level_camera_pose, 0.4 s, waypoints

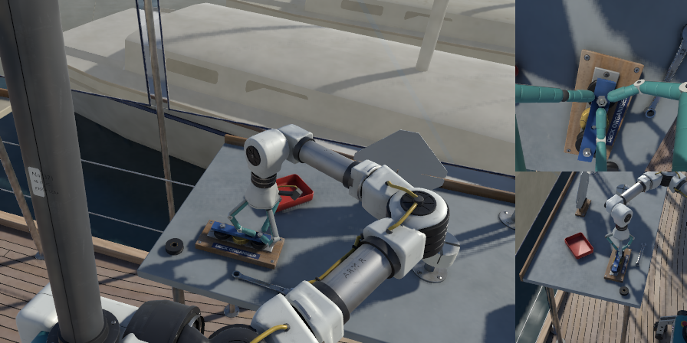R 37 825 775, 0 100 0, -55 0 -84, 21, tips 0 -17 167, 14 8 167, -15 9 167. Camera 855, 2 61 79, 100 -4 0
R509706444500600500445500416021t500500500i500500500m500500500

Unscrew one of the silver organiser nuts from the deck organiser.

R509706444499600500400499504021i500501500m500499500
